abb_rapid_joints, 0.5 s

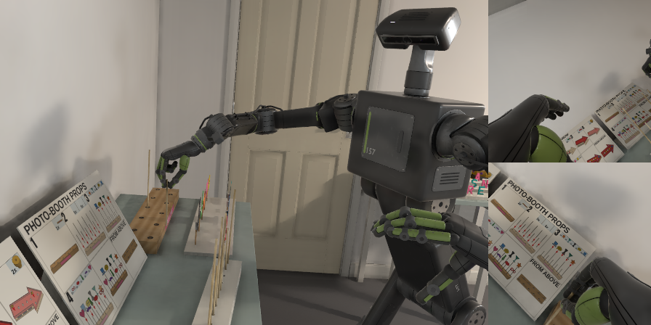R joints 61 62 -64 104 38 -59 62, 579 -318 998, 23 5 -97, 95 -20 22, 0, tips 15 41 122, 16 57 126, 4 48 121, -10 40 66, -22 38 59. L joints -27 73 30 90 162 -54 -87, 446 423 1107, 55 -56 -62, -43 44 -79, 96, tips 15 12 123, 21 -106 124, 4 -106 125, -13 -107 122, -28 -104 102. Torso joints 470. Base. Camera 902 817 1371, -43 -87 -24, -90 42 8
T_ROB_R: MoveAbsJ [60.5,61.7,-63.9,104.0,37.7,-59.4,62.0], vmax, fine, tool0;
T_ROB_R: g_MoveTo 0.0;
T_ROB_R: Set_thumb [15.0,41.1,122.5];
T_ROB_R: Set_index [16.3,57.3,126.1];
T_ROB_R: Set_middle [4.1,48.2,120.7];
T_ROB_R: Set_ring [-9.8,40.1,66.5];
T_ROB_R: Set_little [-21.6,38.5,59.5];
T_ROB_L: MoveAbsJ [-27.5,72.6,30.1,89.9,162.2,-54.2,-87.3], vmax, fine, tool0;
T_ROB_L: g_MoveTo 96.0;
T_ROB_L: Set_thumb [15.0,12.0,123.1];
T_ROB_L: Set_index [21.1,-105.7,124.2];
T_ROB_L: Set_middle [4.0,-106.2,125.3];
T_ROB_L: Set_ring [-12.5,-106.9,121.5];
T_ROB_L: Set_little [-28.1,-104.4,102.2];
Set_torso [469.7];
Set_base [0.0,0.0,0.0];

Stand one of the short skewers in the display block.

T_ROB_R: MoveAbsJ [61.8,64.3,-62.8,91.2,50.5,-48.2,44.7], vmax, fine, tool0;
T_ROB_R: Set_thumb [15.7,42.6,122.1];
T_ROB_R: Set_index [16.4,57.0,125.8];
T_ROB_R: Set_middle [4.2,48.5,121.3];
T_ROB_R: Set_ring [-9.8,40.2,66.9];
T_ROB_R: Set_little [-21.4,38.4,59.4];
T_ROB_L: MoveAbsJ [-27.5,72.6,30.1,90.0,162.2,-54.3,-87.3], vmax, fine, tool0;
Set_base [-0.1,-0.1,0.0];
